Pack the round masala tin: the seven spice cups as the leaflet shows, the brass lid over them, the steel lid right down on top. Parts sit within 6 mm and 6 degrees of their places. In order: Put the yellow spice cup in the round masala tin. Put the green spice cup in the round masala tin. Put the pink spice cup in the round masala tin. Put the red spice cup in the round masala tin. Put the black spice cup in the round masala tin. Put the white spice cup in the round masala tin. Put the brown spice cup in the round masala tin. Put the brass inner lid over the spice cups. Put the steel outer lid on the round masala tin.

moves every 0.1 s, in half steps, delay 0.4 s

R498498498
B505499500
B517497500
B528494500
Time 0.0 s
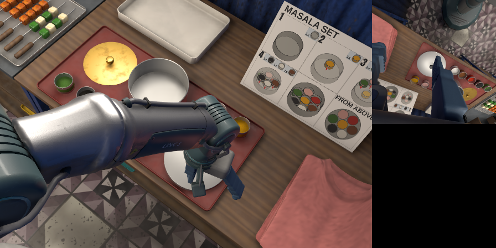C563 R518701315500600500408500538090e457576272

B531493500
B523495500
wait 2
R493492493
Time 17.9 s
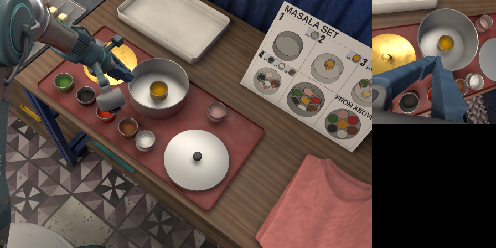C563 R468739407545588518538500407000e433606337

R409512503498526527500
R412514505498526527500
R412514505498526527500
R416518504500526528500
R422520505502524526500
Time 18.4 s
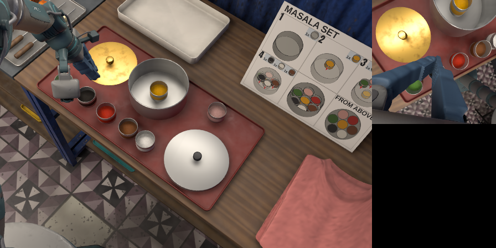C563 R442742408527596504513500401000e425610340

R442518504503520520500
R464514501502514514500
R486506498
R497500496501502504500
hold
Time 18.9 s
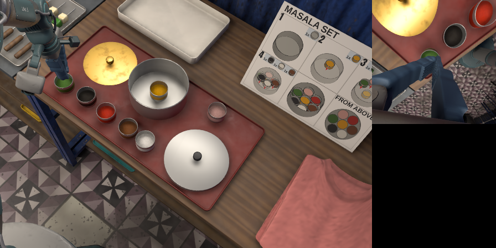C563 R419747410505600500490500400000e420615343

hold
hold
hold
R504498497
hold
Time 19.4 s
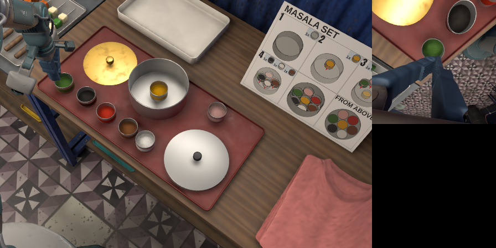C563 R415748411500600500486500401000e420615343

R504496497
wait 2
R501498496
R508500497
R518504497
R522514497
R518528495
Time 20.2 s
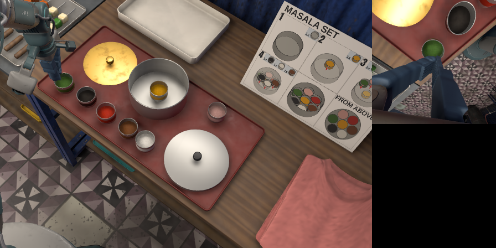C563 R416748411500600500486500401000e420615343

R509534495
R503530493
R501522494
R501516494
R501508494500500500515
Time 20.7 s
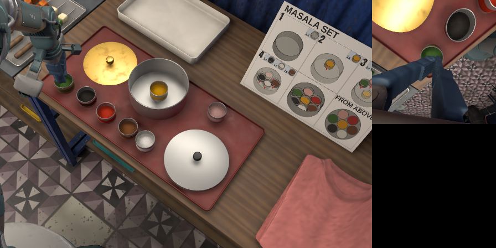C563 R420753410500600500486500401000e423619345

hold
hold
hold
hold
hold
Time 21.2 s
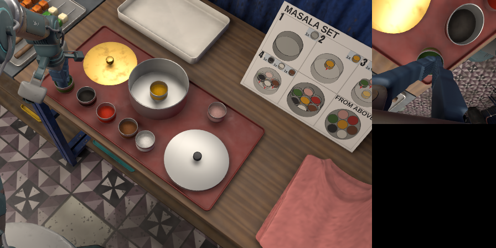C563 R420758410500600500486500401001e423621346

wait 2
R500486498
R504468497500502500500
R522442499500510500500
R546428499500518500500
R569432504500520502500
R583444504500522500500
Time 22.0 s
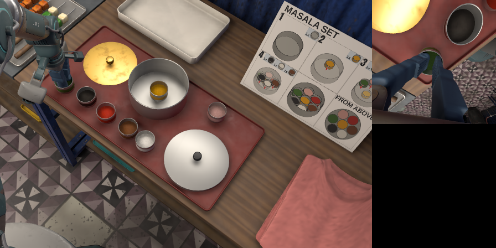C563 R420757410500600500485500401012e423619345

R592456505500522500500
R596462504500522500500
R600470504500522500500
R600474506500522498500
R600480506500522498500
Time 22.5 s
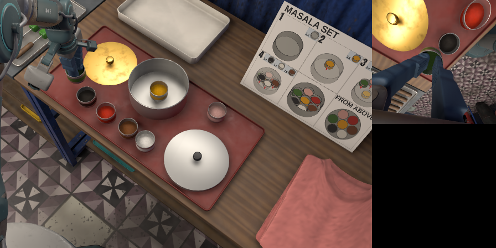C563 R434742410500600500471500404012e430611341

R600486506500522500500
R600494506500522500500
R594500505502520498500
R569506502502516498500
R542510500500510498500
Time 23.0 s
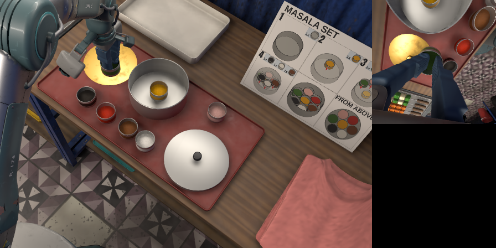C563 R463734413500600500449500414012e447612338

R518506499500506498500
hold
R500496498
hold
hold
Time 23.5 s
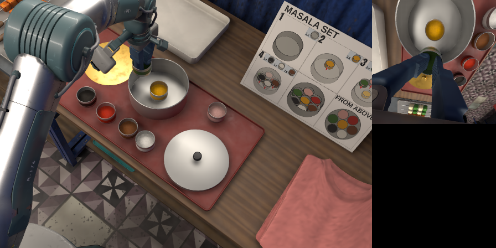C563 R482736414500600500437499422012e456617339

hold
R498498498
R496498499
hold
hold
hold
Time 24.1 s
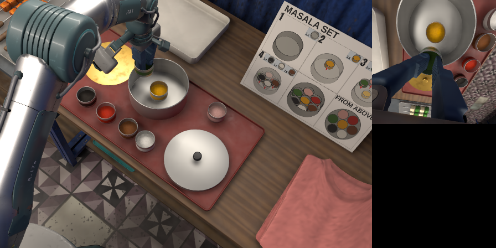C563 R482736414500600500437500423012e456617339

R500508498
R500524498
R498548498
R498562498
R499560496
R500548498
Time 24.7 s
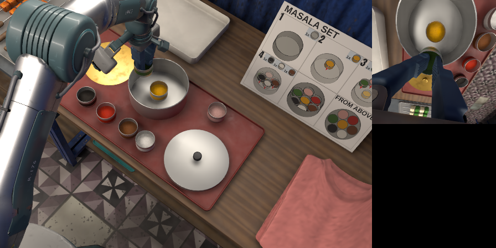C563 R482738414500600500437500423012e456619340

R500534498
R500526498
R500518498
R500512498
hold
